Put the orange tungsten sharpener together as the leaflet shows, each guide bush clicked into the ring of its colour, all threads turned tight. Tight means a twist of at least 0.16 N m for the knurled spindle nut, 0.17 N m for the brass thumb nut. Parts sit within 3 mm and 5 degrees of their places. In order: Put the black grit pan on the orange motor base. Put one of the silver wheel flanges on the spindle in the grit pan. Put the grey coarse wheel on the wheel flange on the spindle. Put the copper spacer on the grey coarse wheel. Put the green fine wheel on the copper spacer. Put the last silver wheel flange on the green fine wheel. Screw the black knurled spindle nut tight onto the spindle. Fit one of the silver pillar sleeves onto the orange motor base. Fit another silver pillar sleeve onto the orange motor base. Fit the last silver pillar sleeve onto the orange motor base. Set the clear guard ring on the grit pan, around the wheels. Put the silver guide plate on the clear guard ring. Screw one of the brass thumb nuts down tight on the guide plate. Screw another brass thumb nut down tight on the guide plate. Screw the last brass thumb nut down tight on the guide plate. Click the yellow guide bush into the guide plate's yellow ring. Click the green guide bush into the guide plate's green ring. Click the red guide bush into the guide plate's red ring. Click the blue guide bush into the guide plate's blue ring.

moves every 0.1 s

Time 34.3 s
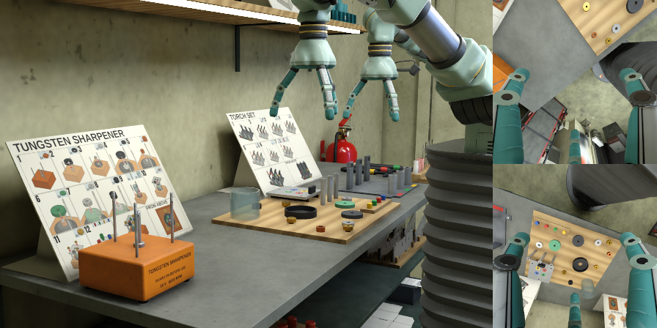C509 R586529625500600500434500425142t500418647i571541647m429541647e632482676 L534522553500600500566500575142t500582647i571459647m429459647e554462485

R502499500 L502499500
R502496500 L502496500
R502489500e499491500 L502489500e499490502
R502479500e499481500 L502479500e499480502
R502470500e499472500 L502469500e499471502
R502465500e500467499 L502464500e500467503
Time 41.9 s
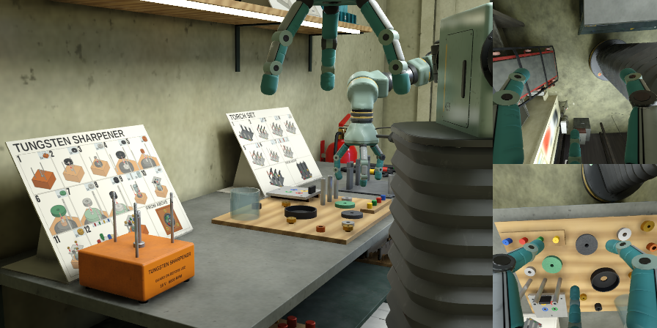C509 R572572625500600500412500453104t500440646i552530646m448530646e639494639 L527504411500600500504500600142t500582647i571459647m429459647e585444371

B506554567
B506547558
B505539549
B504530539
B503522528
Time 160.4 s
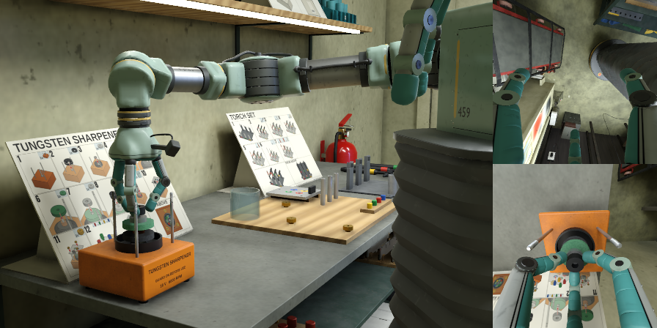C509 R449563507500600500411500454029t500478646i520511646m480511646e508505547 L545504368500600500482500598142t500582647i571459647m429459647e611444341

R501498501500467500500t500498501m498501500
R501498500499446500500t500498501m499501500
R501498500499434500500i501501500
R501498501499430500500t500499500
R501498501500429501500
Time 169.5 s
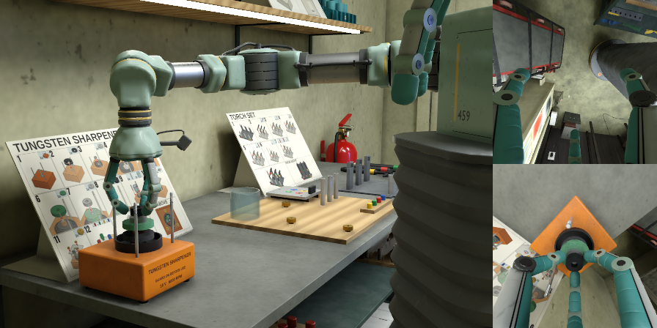C509 R449562507500600500485500401034t500475646i521512646m479512646e507500548 L545504368500600500482500598142t500582647i571459647m429459647e611445341

R501499501500426500500
R501498501500426500500
R501498501500426500500
R501498501500426500500
R502499501500427500500
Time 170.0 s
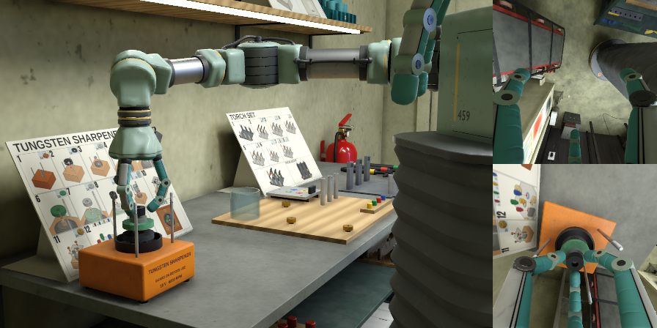C509 R449562507500600500577500437034t500475646i522512646m479512646e507497548 L545504368500600500482500598142t500582647i571459647m429459647e611445341

R502499501500427500500
R502499501500427500500
R501499501500426500500
R501499501500426500500
R501498501500426500500
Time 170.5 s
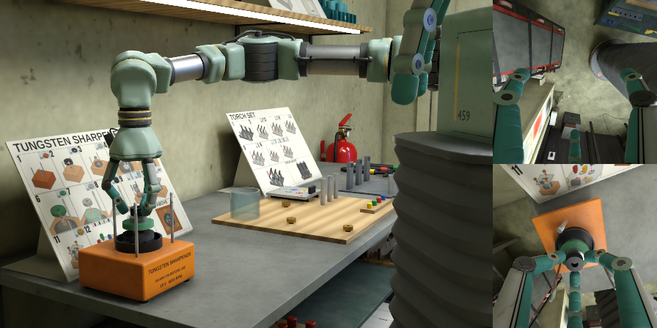C509 R449562507500600500594500534034t500475646i522512646m479512646e507494547 L545504368500600500482500598142t500582647i571459647m429459647e611445341

R501498501500426500500
R502499501500426500500
R502499501500426500500
R502499501500427500500
R501498501500427500500
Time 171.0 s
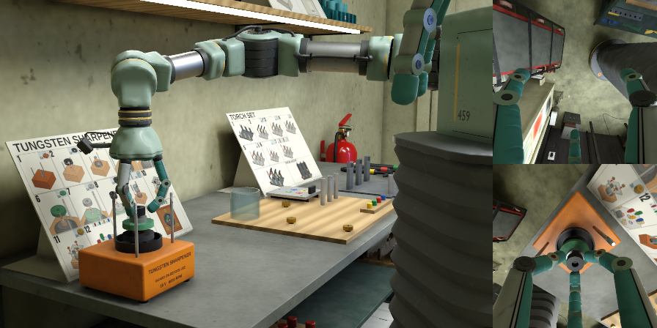C509 R449562507500600500519500598034t500475646i522512646m479512646e507491547 L545504368500600500482500598142t500582647i571459647m429459647e611445341

R501499501500427500500
R501498501500426500500
R501499501500426500500
R502498501500426500500
R502499501500426500500
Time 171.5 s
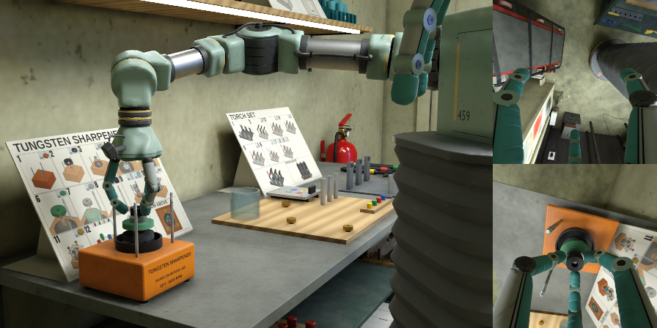C509 R449562507500600500433500574034t500475646i522512646m479512646e507490546 L545504368500600500482500598142t500582647i571459647m429459647e611445341

R502499501500430500500
R501499501500449500500
hold
R501498501500490500500
Rt500503500i497498500m503498500
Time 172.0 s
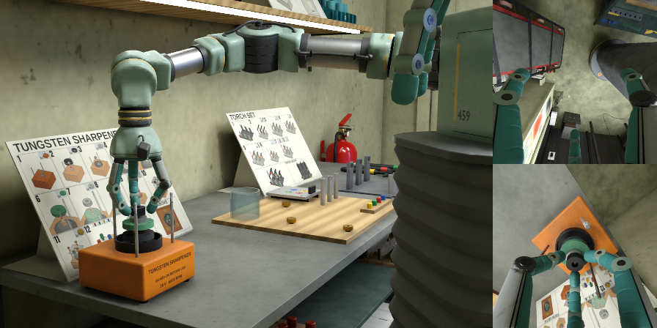C509 R449562507500600500402500518034t500475646i522512646m479512646e507489546 L545504368500600500482500598142t500582647i571459647m429459647e611445341

Rt500504500i496498500m504498500
Rm504498500
Rt500504500i496498500m504498500
Rt500504500i496498500m504498500
Rt500502500i501500500m501499500
Rt500504498i494497497m506496497
Rt500508496i488493494m512493494
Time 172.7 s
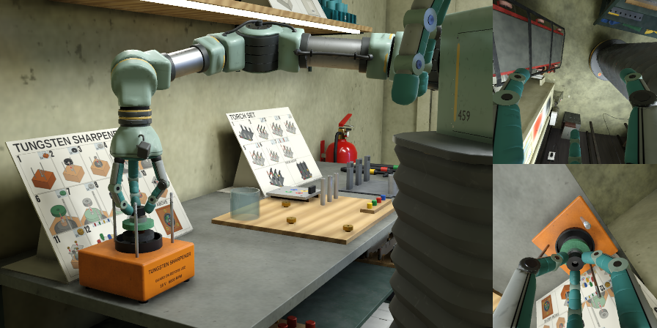C509 R449562507500600500402500518023t500480646i517510646m483510647e507488546 L545504368500600500482500598142t500582647i571459647m429459647e611445341

R501500501500504500500t500510495i485492492m514492492
R501499500500523500500t500507497i489494495m511494495
R502499501500545500500t500507497
R502499501500563500500t500508497i489495495m511494495
R502499501500571500500m511493494
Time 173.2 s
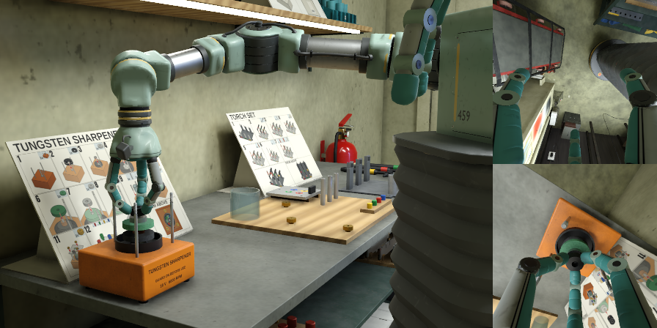C509 R449562507500600500421500561022t500481646i517509646m484510646e507489546 L545504368500600500482500598142t500582647i571459647m429459647e611445341

R502499501500573500500t500509496i486494493m512492493
R502499501500574500500t500510495i485493492m514491492
R502499501500574500500t500511495i484493492e499509498
R502499501500574500500m515491492
R502499501500574500500
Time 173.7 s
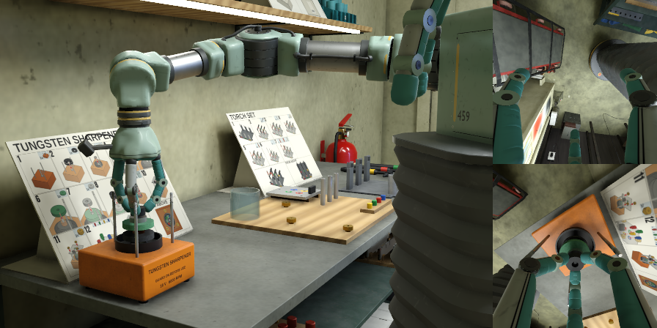C509 R449562507500600500502500600021t500481646i517509646m485510646e507491546 L545504368500600500482500598142t500582647i571459647m429459647e611445341

R502499501500574501500
R502499501500574501500
R502499501500574501500
R502499501500574500500
R502499501500574500500
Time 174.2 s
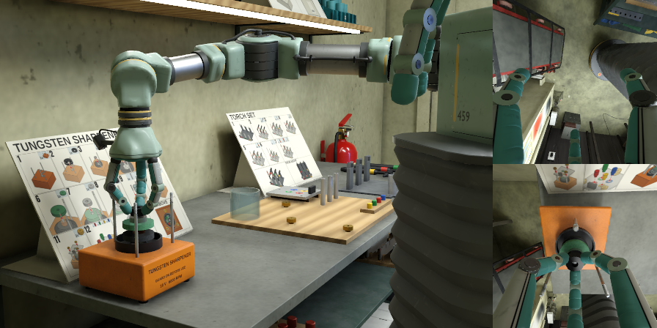C509 R449562507500600500591500541021t500481646i517509646m485509646e507493547 L545504368500600500482500598142t500582647i571459647m429459647e611445341

R502499501500574500500i483494492m514490492
R502499501500574500500
R502499501500574500500
R502499501500574500500
R501499500500573500500
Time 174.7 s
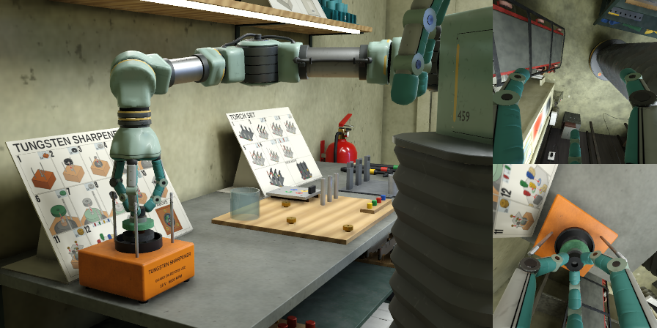C509 R449563507500600500582500442021t500481646i516509646m484509646e507496548 L545504368500600500482500598142t500582647i571459647m429459647e611445341

R501499500500573500500
R501499500500574500500e499512497 Le496498501
R502499501500574501500
R502499501500574500500
R501499501500574500500
